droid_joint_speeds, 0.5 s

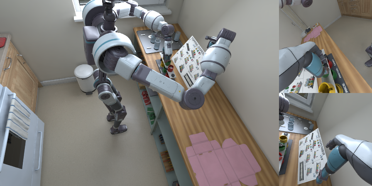R joints 79 48 -53 97 83 -77 -8, 724 -194 1229, 1 -1 -100, 64 77 0, 119, tips 21 -14 152, 30 130 154, 6 130 155. L joints 74 45 -78 116 90 -59 -32, 504 12 1017, 2 -1 -100, 10 99 0, 5, tips 21 -40 153, 24 -75 155, 9 -55 79. Torso joints 562. Base. Camera -134 -870 2012, 24 51 -83, 94 -34 7

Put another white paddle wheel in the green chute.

[0.00, 0.00, 0.00, 0.00, 0.00, 0.00, 0.00, 0.00, 0.000, 0.000, 0.000, 0.000, 0.000, 0.000, 0.000, 0.000, 0.000, -0.07, -0.01, -0.03, -0.04, -0.06, 0.05, -0.05, 1.00, 0.003, 0.000, -0.001, 0.000, 0.000, 0.000, 0.000, 0.000, 0.000, 0.000, 0.000, 0.000, 0.000]
